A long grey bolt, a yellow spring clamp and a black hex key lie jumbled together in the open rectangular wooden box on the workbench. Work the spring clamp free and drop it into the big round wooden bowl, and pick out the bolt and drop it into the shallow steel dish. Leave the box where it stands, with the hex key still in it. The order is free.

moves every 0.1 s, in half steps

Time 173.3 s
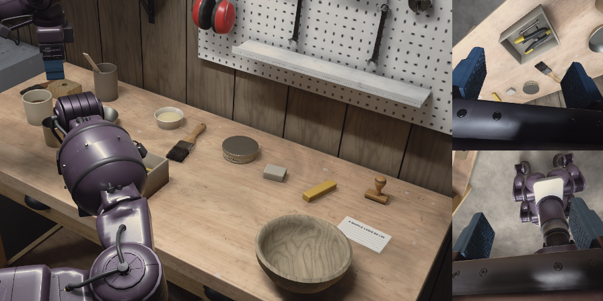C534 R443674465500600500523500403094e474650388 L408650552500600500476500597094e329634571

hold
R502506501 L502506501e504508502
R502518501499500502500e511524505 L504518502499500502500e512526508
R504534500e520544509 L507534503e521550512
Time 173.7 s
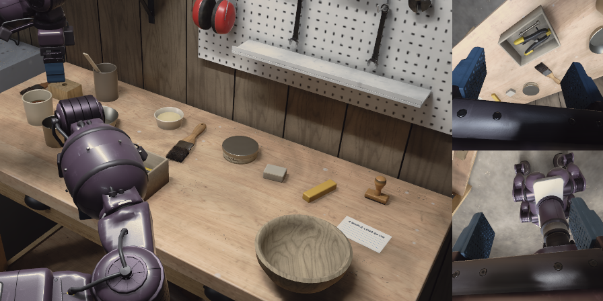C534 R443676465499600500523500403094e475652388 L408652552499600500476500597094e330637572

R505548503499500502500e528560516 L510546502499500502500e524568516
R505556503499500502500e533568518 L508556502499500502500e525578516
R504556502499500502500e535570519 L504556502499500502500e520578514
R502548501e534564521 L502550501499500502500e515566510
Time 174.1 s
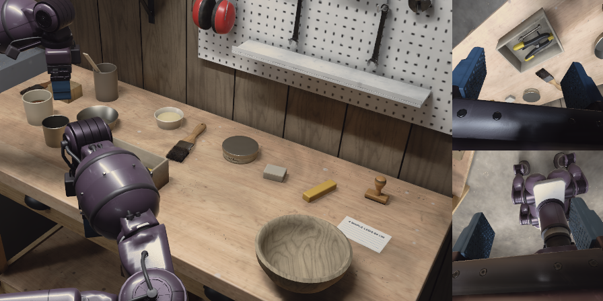C534 R444687466498600499523500403094e482666392 L410663553498600500476500597094e335652575

R500542500e534562523 L500544500e509554504
R501540498500500500500e533560524 L500542500e505546503
R500546500e533564524 L500546500e500544500
R500542500499500502500e531562528 L500542500e501544498
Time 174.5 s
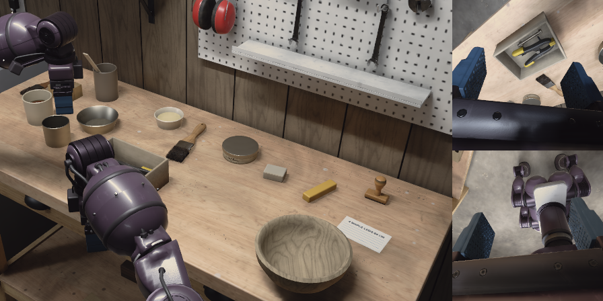C534 R444696466498600500523500403094e489679397 L410672553497600500476500597094e336663576

R498540499e530562530 L497540501e501544498
R498538499e527558531 L497538501e499544497
R498538499501500498500e527556531 L496540498e497544496
R498538499e526556534 L496540498e498544495
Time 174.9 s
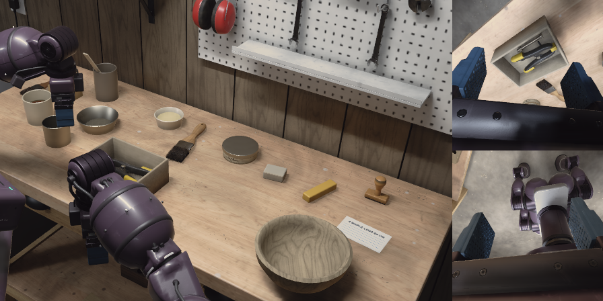C534 R444706466498600500523500403094e495691403 L410682553498600500476500597094e336672575

R496538498501500498500e525558536 L494538499501500498500e494548493
R496532500e521552539 L494532499e496548494
R494520499500500496500e515540538 L492522498501500498500e498542495
R494506499e508520526 L492508498499500497500e495526496
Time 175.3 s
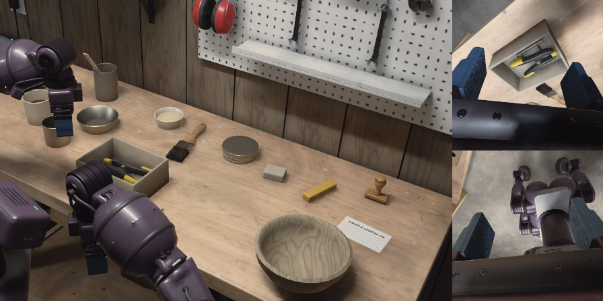C534 R443712466500600500523500403094e499702411 L409688552499600501476499597094e335682574

R496498498 L494500499499500497500
hold
hold
hold
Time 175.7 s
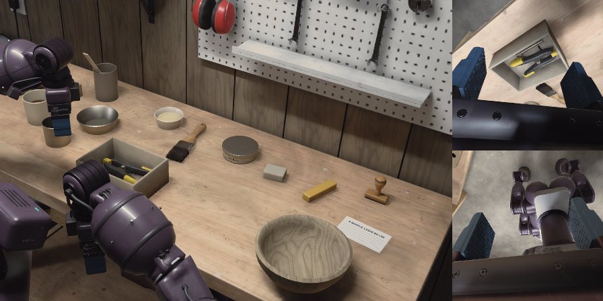C534 R443711465500600500523500403094e499702412 L408687552500600500476500597094e334683573

R502502501
hold
L503502499
L504506500500502500500
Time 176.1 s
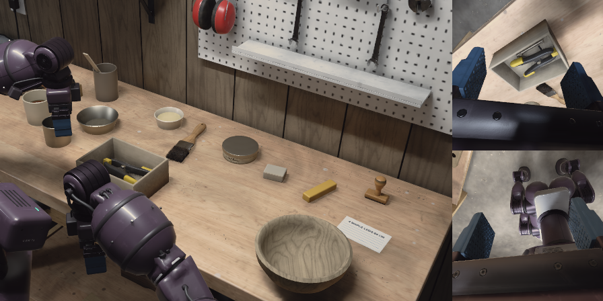C534 R443711465500600500522500403094e499702412 L408687552500600500476500597094e334683573

L504508500497504501500
L506508501497504501500e508508506
L509510500497506501500e509512509
L512512499496506500500e514514509
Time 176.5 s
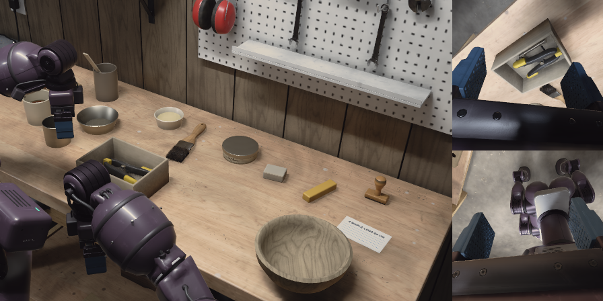C534 R443711465500600500522500403094e499702412 L410689552500600498480502598094e336684574

L512514499496508500500e514514509
L515514501496510500500e517514510
L516516499496510500500e519514511
L520518496493510501500e521516512
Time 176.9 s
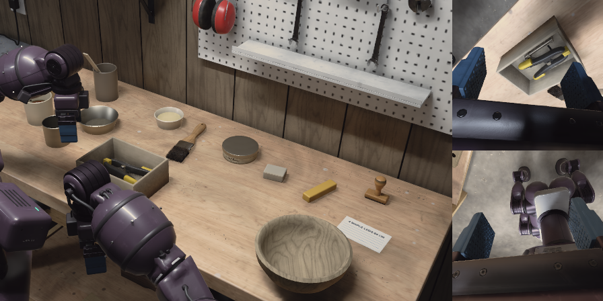C534 R443711465500600500522500403094e499702412 L412692552499600495486505599094e339687576

L522520495493512501500e525516512
L524520496493514501500e527518513
L525520494495516502500e529516514
L526520492496516500500e532516513
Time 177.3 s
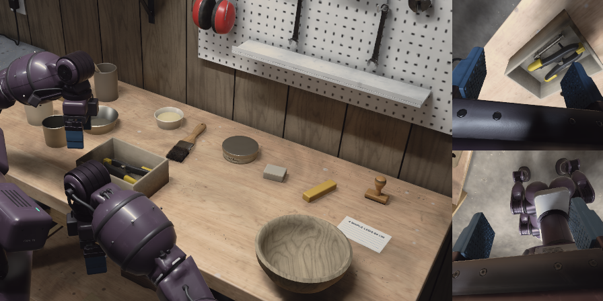C534 R443711465500600500522500403094e499703412 L417696551497599490496510599094e345691579

L527520491496516500500e534514512
L529522490495518502500e538518514
L532520489495520502500e541512513
L533520487495520502500e541508511
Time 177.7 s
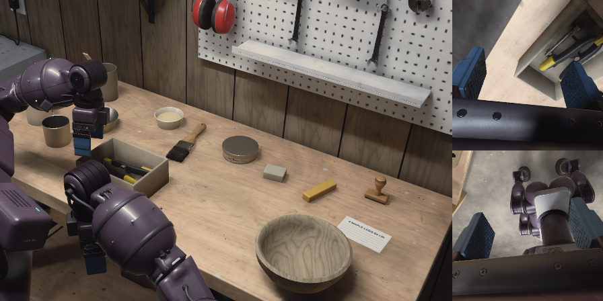C534 R443711465500600500522500403094e499703412 L423701549495599487509513599094e353694582

L534520485496520503500e541506511
L534520485498520504500e541506511
L534518485499520502500e542504509
L533518482499520502500e541498506
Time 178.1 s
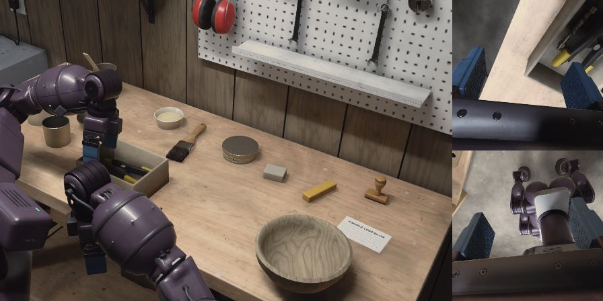C534 R443711465500600500522500403094e499703412 L431705545491599486524516596094e362695583

L533516482501522503500e544492505
L533516482501522503500e545492504
L532512484501520503500e541486502
L529512485503520504500e539486503
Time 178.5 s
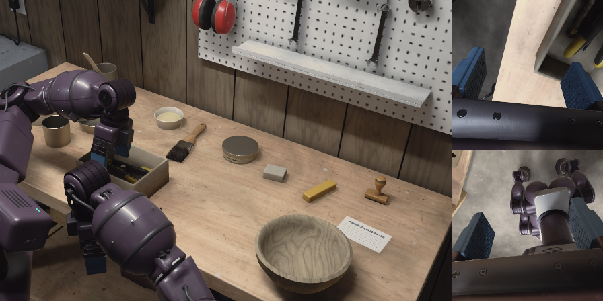C534 R443711465500600500522500403094e499703412 L437708542487598488537516592094e371693584

L529510485505520503500e540480499
L526508488507520503500e537476497
L524506491506518505500e533472496
L523506493507516503500e529472494
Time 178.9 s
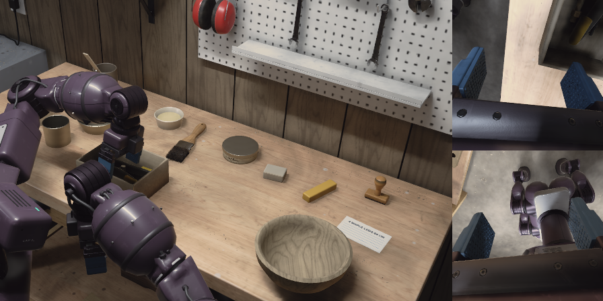C534 R443711465500600500522500403094e499703412 L443710539482598495549513586094e378688583

L522504495507514503500e528468493
L520502500507514503500e522468491
L516498503509514504500
L513498506510512502500
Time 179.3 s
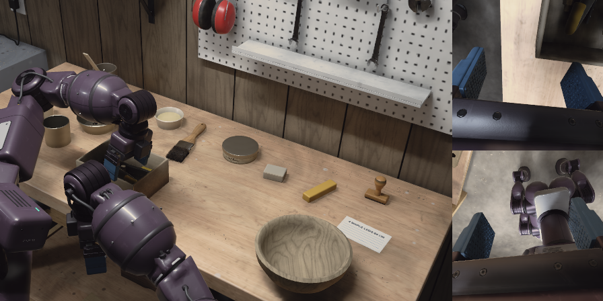C534 R443711465500600500522500403094e499703412 L447710539479598504559509580094e383681581

L513496510510510502500e510466489
L508496515510508502500e505470489
L505492518510506502500e502478490
L503492521510504502500e499486493
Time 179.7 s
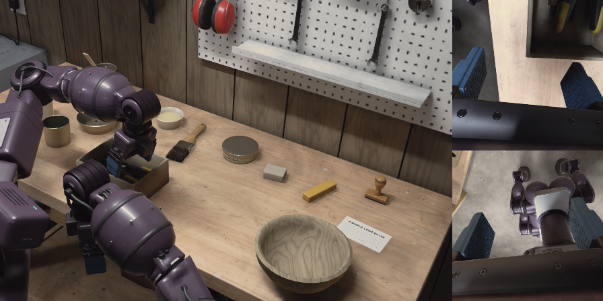C534 R443711465500600500523500403094e499702411 L448709542478597511563505578094e384675579

L501492525509504504500e485450480
L498488528508502502500e476442475
L491480533508500502500e466440473
L486476544509498500500e459444474
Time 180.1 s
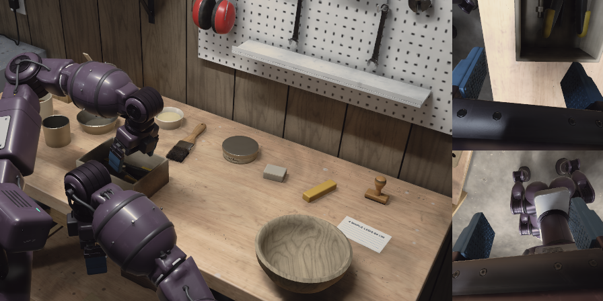C534 R443711465500600500522500403094e499703412 L449707547476596517564502576094e382668577

L482480547509498500500e459456478
L481484540506498501500e466470484
L484490534505496503500e471480486
L481490535e469482485
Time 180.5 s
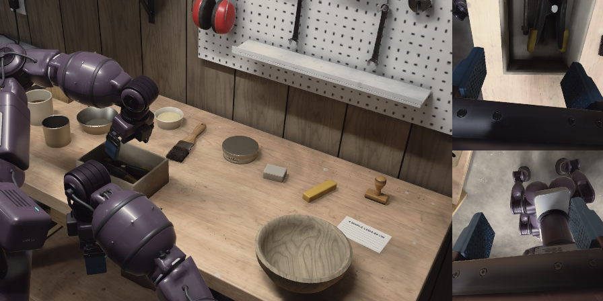C534 R443711465500600500523500403094e499703412 L445704555475595521563499578094e374661573

L479488534503496499500e467486486
L475486535503494499500e466488488
L475490535503494499500e468492489
L477496534500496500500e467494491
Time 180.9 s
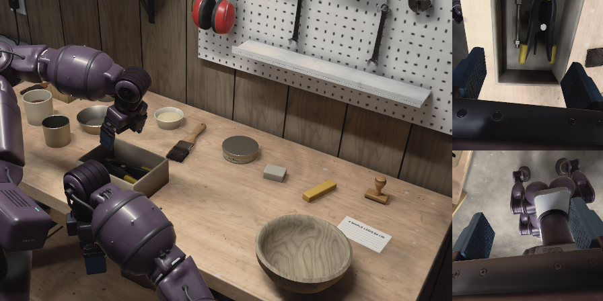C534 R443711465500600500522500403094e499703412 L441702562475594522560498580094e367658570

L475496530498496499500e467496491
L474494527498494499500e467498491
L472496527501494498500e469500492
L476500526498494499500e470502493
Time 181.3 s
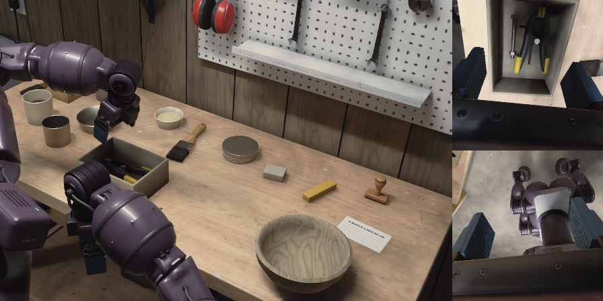C534 R443711465500600500522500403094e499703412 L435701569475595520557498582094e360657568

L475498524498496499500e472504493
L475500519498496499500e474504494
L478502518498496499500e477504493
L481502517498496499500e478504494
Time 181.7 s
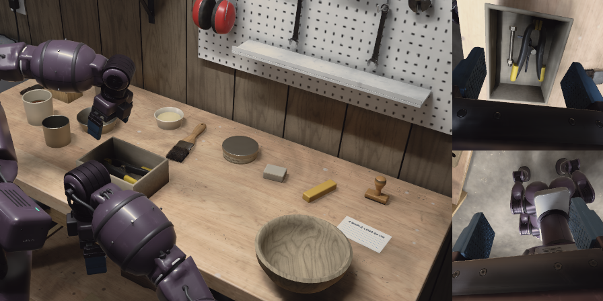C534 R443711465500600500522500403094e499703412 L430701573475595517554499584094e354658567

L483502516498498499500e480506495
L485502513499498497500e482506496
L487502509498498499500e484506497
L488502507498498499500e488504497
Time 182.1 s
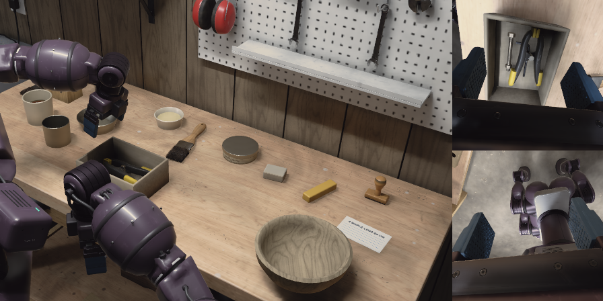C534 R443711465500600500522500403094e499703412 L427701576476596516553499585094e351659566

L492502507498498499500e492502498
L494502504e494502499
L497500501
hold
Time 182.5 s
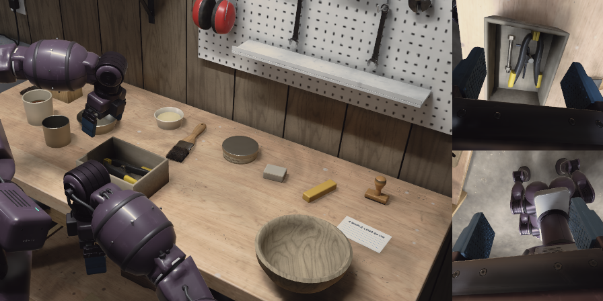C534 R443711465500600500522500403094e499703412 L425702577476596515552499585094e349660566

hold
hold
L508508497496502498460
L518518491490506498460
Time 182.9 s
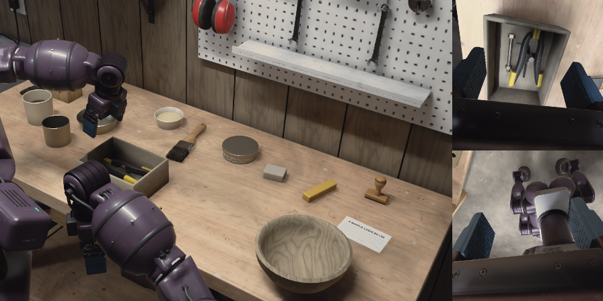C534 R443711465500600500522500403094e499703412 L427703576477596514553501585094e350660566

L532530484485510495460
L541538479481512493460
L547542476479514492460
L548546474479516492473
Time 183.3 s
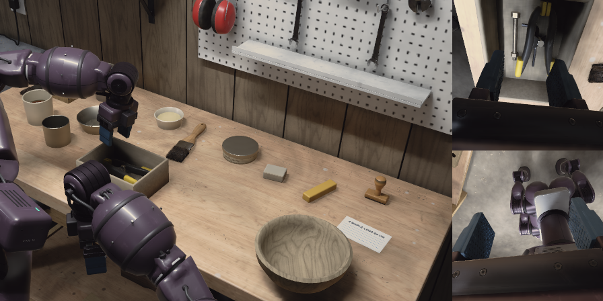C534 R443711465500600500522500403094e499703412 L435711572482598502561510579052e355664571

L545548475477516492500
L541550475477514493500
L530556479483510494500
L518562484491506496500
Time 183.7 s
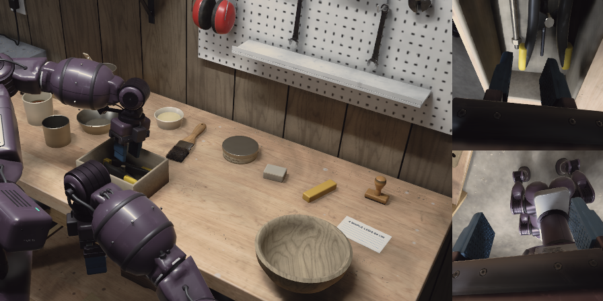C534 R443711465500600500522500403094e499703412 L443723567486598490568517571036e362668575

L507552490
L499536493
L497518496
hold
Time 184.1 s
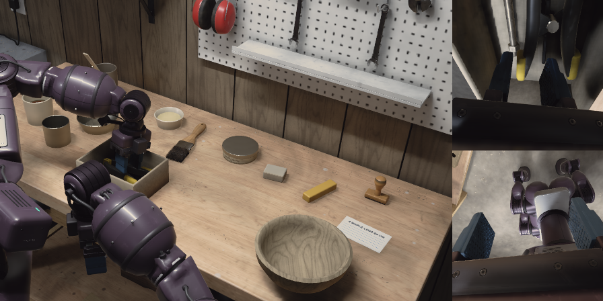C534 R443711465500600500522500403094e499703412 L443729566486598489569517570036e364669575

hold
L498514499
L497526496
L497532496
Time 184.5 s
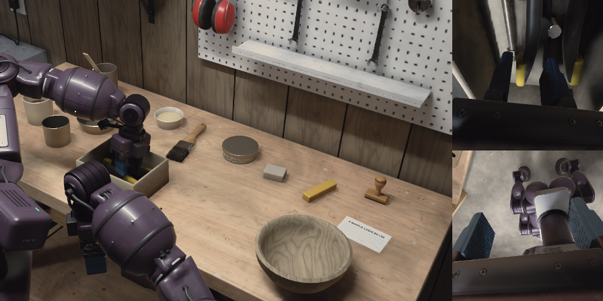C534 R443711465500600500522500403094e499703412 L442733565486598489569517570036e364669575

L497532496
L497528496
L496522498
hold
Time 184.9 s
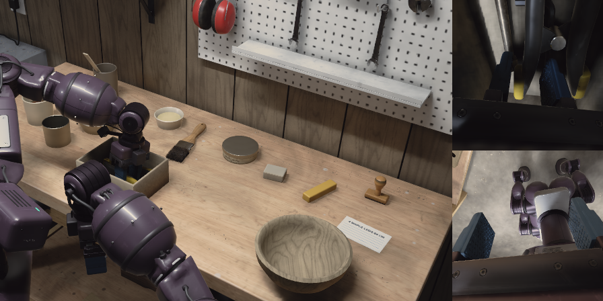C534 R443711465500600500522500403094e499703412 L442738565486598489569517570036e364669576

L498504499
hold
L500500500499500502464
hold
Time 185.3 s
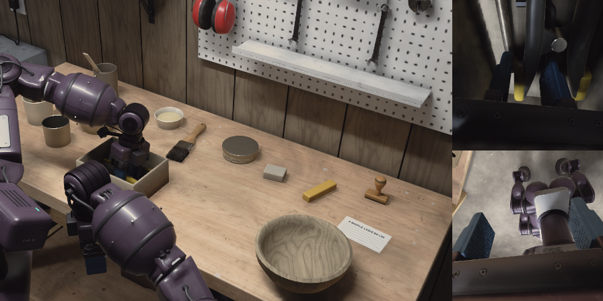C534 R443711465500600500522500403094e499703412 L442738565486598489569518570036e365669576

hold
hold
hold
hold
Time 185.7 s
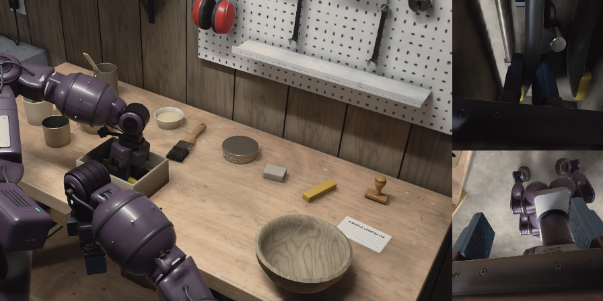C534 R443711465500600500522500403094e499703412 L442738565486598489569518570015e365669576

hold
hold
L501486498
L501468498e489502499
L499444497
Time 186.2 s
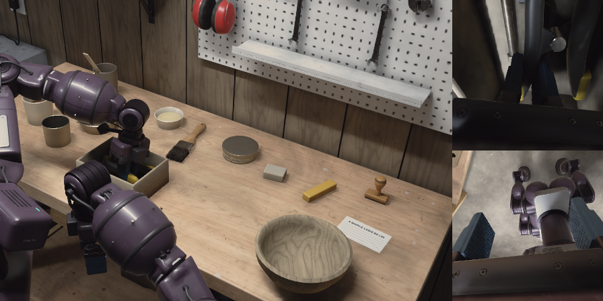C534 R443711465500600500522500403094e499703412 L442734564486598489569518570015e364669576

L501428494
L508412488500502500500
L518408482500504500500
L544434463501514498500
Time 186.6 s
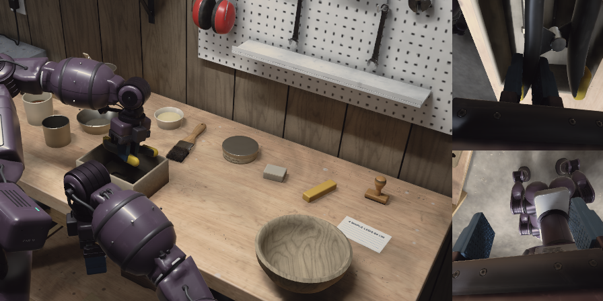C534 R443711465500600500522500403094e499703412 L444716561486598489570517569015e363669575

L569468444500524496500
L585492434500528496500
L587498433500528496500
L587498433503528495500
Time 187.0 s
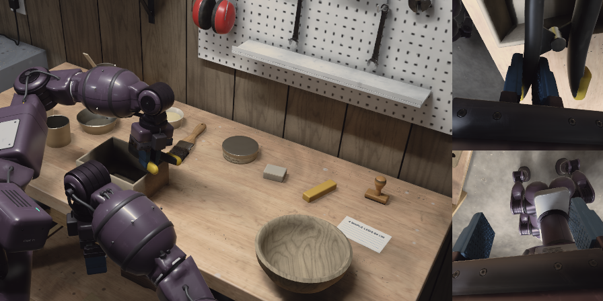C534 R443711466500600500522500403094e499703412 L461714548487599492583515553015e384680582

L587498433503528495500e625560506
L587500433501526494500
L585498432500526496500
L585498434500528496500e613528472
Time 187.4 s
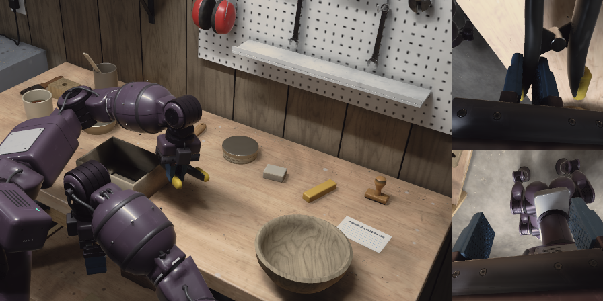C534 R443711465500600500522500403094e499703412 L480714533489599494592512536015e411692580

L585500432501528494500e601504464
L585498432501526494500e594480456
L585498432501526494500e587476453
L586498435501526494500e585478447
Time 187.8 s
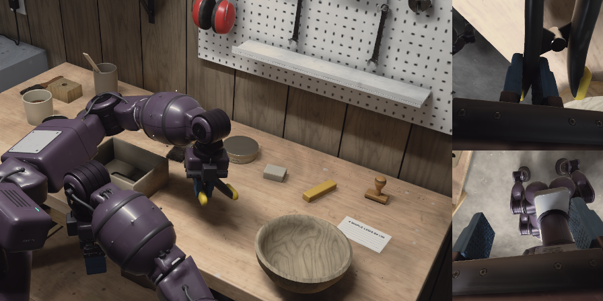C534 R443711465500600500522500403094e499703412 L498713519492600497598509517015e432690571

L586500435501528494500e583482442
L586500435501528494500e581488437
L586498435501526494500e579496431
L586498435501526494500e576500428
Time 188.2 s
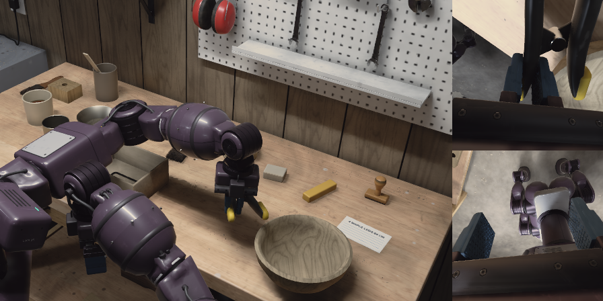C534 R443711465500600500522500403094e499703412 L513713506494600498600506500015e449688558

L587500433501526494500e572500423
L587500433501526494500e568498417
L586498435501526494500e562494412
L583498437501526494500e554494410
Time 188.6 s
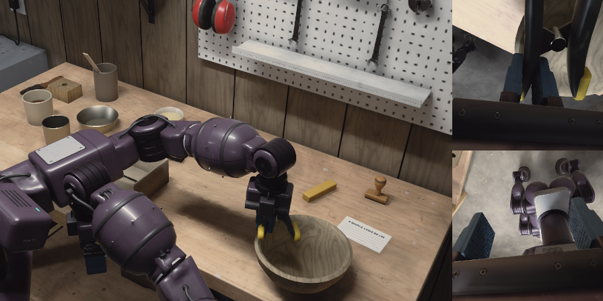C534 R443711465500600500522500403094e499703412 L533713490498600500598502478015e463687540

L578500444501524494500e546494413
L560502458500518496500
L540500472500512496500
L519498489499506497500
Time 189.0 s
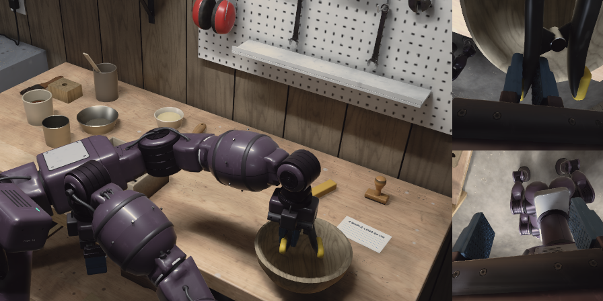C534 R443711465500600500522500403094e499703412 L544713482500600500594500467015e471686524

hold
L501502503
hold
hold
L500498500
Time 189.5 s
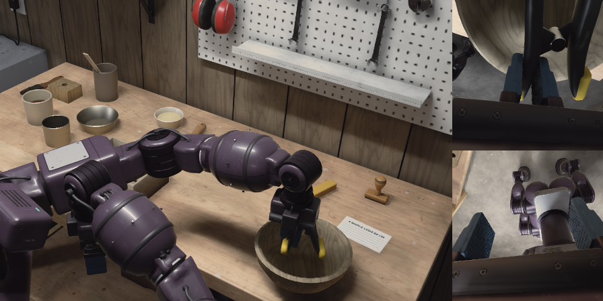C534 R443711465500600500522500403094e499703412 L545714482500600500594500466015e471686523

L500504500
L502518501
L504534502
L503546504
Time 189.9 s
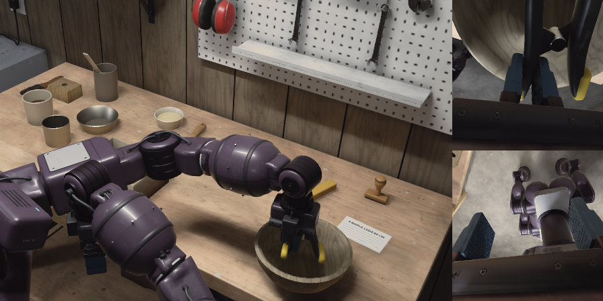C534 R443711465500600500522500403094e499703412 L545718482500600500594500466015e471688524

L503552504
L503552504
L504546502
L502536501
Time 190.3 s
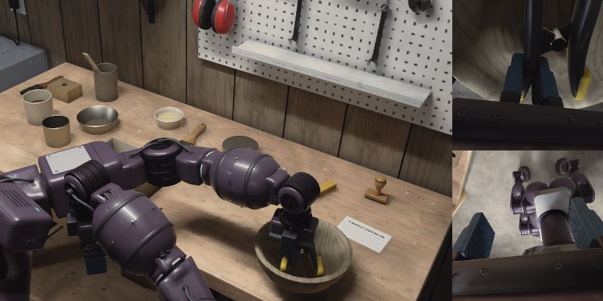C534 R443711465500600500522500403094e499703412 L546729482500600500594500466015e472694525

L500522500500500500517e498504504
L500510500
hold
hold
